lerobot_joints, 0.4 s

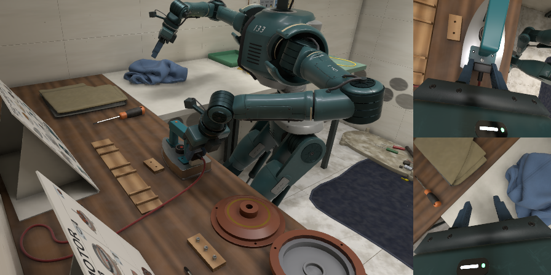R joints 104 75 -94 127 -107 79 58, 448 -313 184, 49 -5 -87, -9 -100 0, 50. L joints 104 95 -115 118 -74 60 -49, 363 342 69, 20 -45 -87, -91 -41 0, 37. Torso joints 355. Base. Camera 494 1134 558, -17 -86 -48, -98 17 4
{"right_j1.pos": 104.3, "right_j2.pos": 75.4, "right_j3.pos": -94.4, "right_j4.pos": 126.8, "right_j5.pos": -106.6, "right_j6.pos": 79.3, "right_j7.pos": 58.1, "right_grip.pos": 46, "left_j1.pos": 103.8, "left_j2.pos": 94.8, "left_j3.pos": -114.9, "left_j4.pos": 118.4, "left_j5.pos": -74.1, "left_j6.pos": 59.8, "left_j7.pos": -49.2, "left_grip.pos": 33, "t1.pos": 355.4, "forward.pos": 0.0, "left.pos": 0.0, "turn_left.pos": 0.0}

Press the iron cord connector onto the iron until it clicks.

{"right_j1.pos": 104.3, "right_j2.pos": 74.9, "right_j3.pos": -94.5, "right_j4.pos": 126.4, "right_j5.pos": -106.6, "right_j6.pos": 79.4, "right_j7.pos": 58.2, "right_grip.pos": 46, "left_j1.pos": 102.4, "left_j2.pos": 93.9, "left_j3.pos": -116.3, "left_j4.pos": 117.4, "left_j5.pos": -74.3, "left_j6.pos": 57.5, "left_j7.pos": -50.1, "left_grip.pos": 19, "t1.pos": 354.6, "forward.pos": 0.0, "left.pos": 0.1, "turn_left.pos": 0.0}
